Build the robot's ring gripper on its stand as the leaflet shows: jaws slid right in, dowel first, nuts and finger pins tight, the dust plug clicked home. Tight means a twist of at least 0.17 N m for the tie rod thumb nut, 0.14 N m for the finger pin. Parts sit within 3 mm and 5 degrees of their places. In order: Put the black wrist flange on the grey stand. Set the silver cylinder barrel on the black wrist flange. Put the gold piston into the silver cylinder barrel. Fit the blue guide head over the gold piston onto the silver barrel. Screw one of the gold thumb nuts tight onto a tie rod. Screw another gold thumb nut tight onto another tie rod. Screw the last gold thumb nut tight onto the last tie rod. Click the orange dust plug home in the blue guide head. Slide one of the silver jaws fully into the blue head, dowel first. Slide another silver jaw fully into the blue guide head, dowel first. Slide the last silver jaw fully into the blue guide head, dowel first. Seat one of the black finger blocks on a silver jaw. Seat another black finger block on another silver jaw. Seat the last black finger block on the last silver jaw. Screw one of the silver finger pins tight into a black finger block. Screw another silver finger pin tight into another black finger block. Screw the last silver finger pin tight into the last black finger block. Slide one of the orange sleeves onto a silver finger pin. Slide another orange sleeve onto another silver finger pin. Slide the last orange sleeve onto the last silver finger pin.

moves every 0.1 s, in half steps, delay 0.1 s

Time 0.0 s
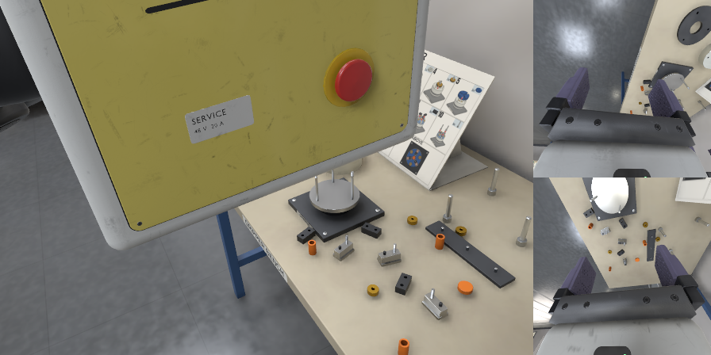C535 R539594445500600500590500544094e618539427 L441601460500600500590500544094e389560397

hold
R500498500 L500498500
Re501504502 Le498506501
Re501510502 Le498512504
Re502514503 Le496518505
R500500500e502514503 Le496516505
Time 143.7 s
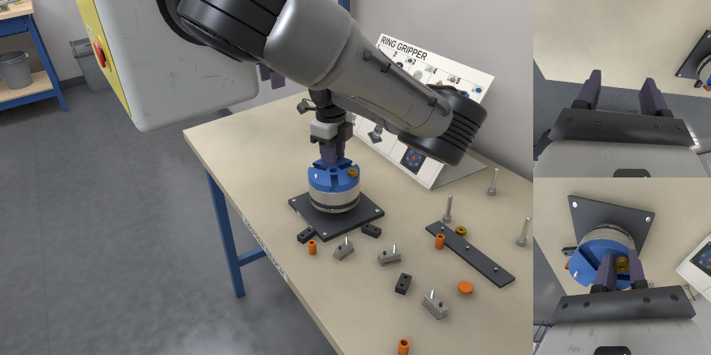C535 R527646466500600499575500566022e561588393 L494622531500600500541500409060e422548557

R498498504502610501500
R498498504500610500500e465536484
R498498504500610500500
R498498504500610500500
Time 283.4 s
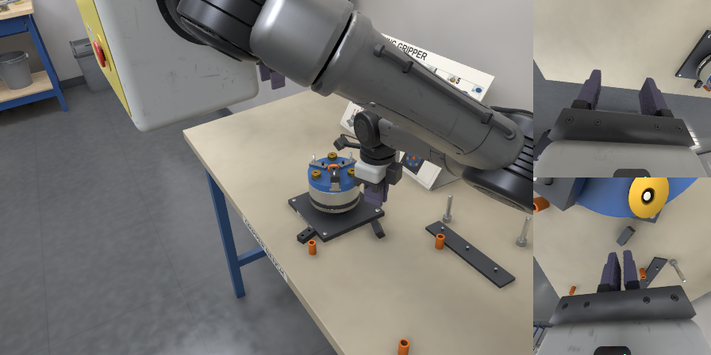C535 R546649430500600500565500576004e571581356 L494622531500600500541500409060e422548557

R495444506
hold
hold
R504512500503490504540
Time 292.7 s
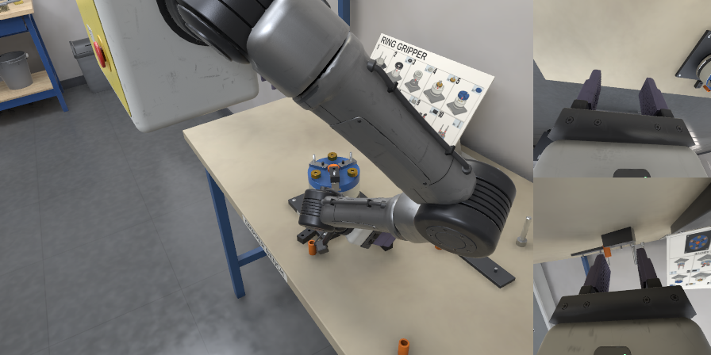C535 R551666421577561517482495598039e557597356 L494622531500600500541500409060e422548557

R498498495497560544500
R496496498503560542500
R495496497510560541500
R495496497521558538500
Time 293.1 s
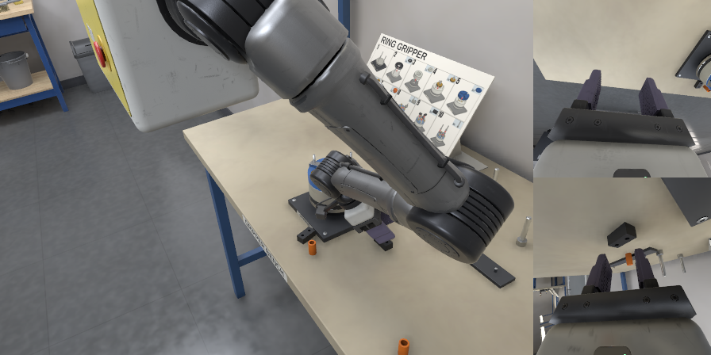C535 R550665420555583488527497596038e555599355 L494622531500600500541500409060e422548557

R496496500527558534500
R496496503528560533500
R497496505530560534500
R496496507530558534500
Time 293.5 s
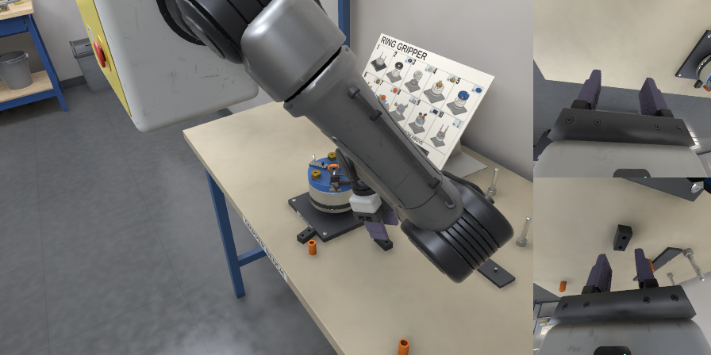C535 R549664420525596486565494575038e552600349 L494622531500600500541500409060e422548557

R495500504529554531500
R498510504518536521500
R499520502509516509500
R501516503
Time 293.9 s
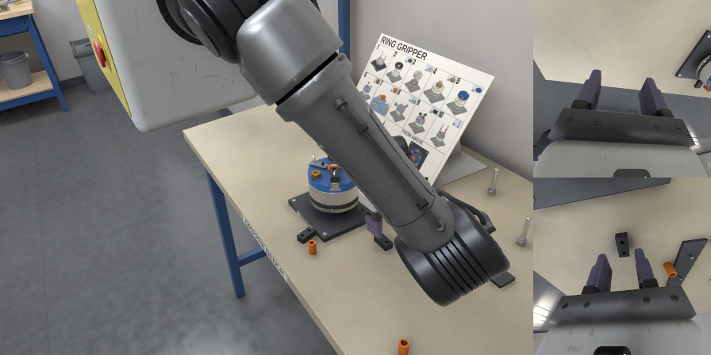C535 R548665421501600500589499546038e548601341 L494622531500600500541500409060e422548557

hold
hold
R500500500
R500502500
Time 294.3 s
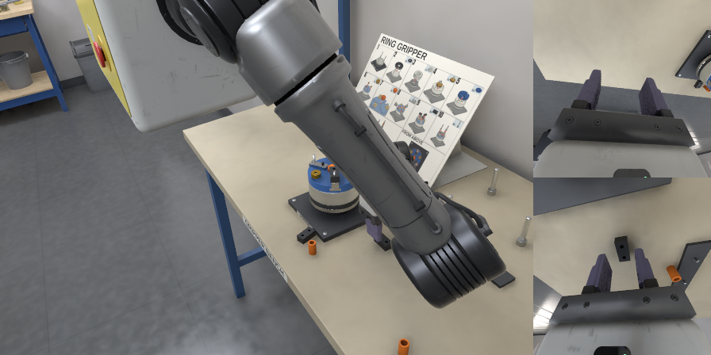C535 R549667421500600501590500545038e547602341 L494622531500600500541500409060e422548557

R500512500
R502522501498502499500
R502532501
R501534503
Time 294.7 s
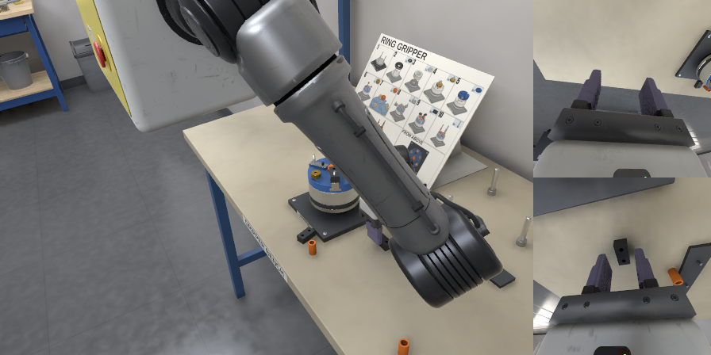C535 R549670421500600500590500544038e547602342 L494622531500600500541500409060e422548557

R500530500
R500522500
hold
hold
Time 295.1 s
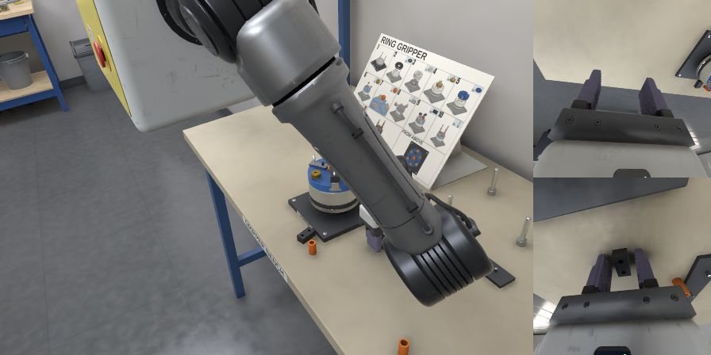C535 R549676422500600500590500544038e545604344 L494622531500600500541500409060e422548557

R500500500
R501500498500500500462
hold
hold
hold
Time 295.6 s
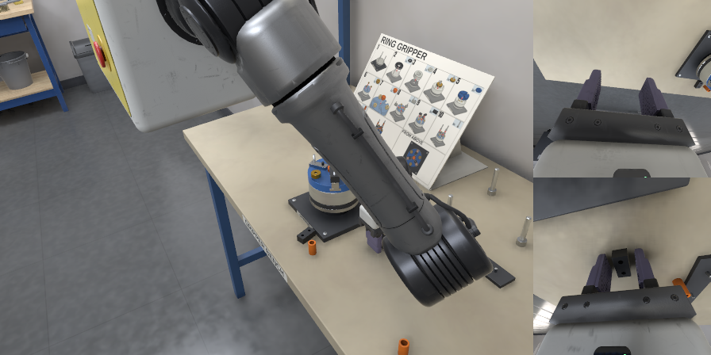C535 R549676421501600500590500544038e545604344 L494622531500600500541500409060e422548557

hold
hold
hold
hold
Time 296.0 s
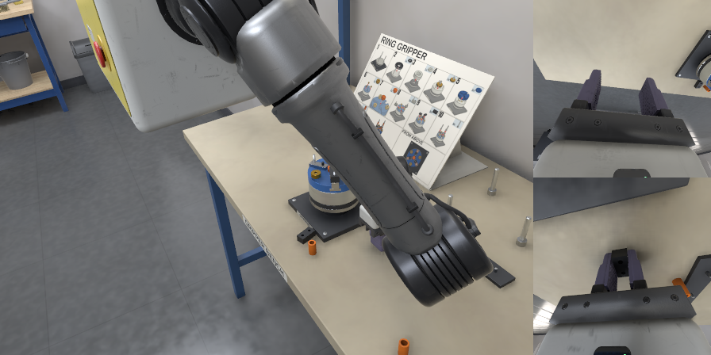C535 R549676421501600500590500544020e545604344 L494622531500600500541500409060e422548557

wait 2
R499482502
R499462502
R502436501
R501418498e528476485
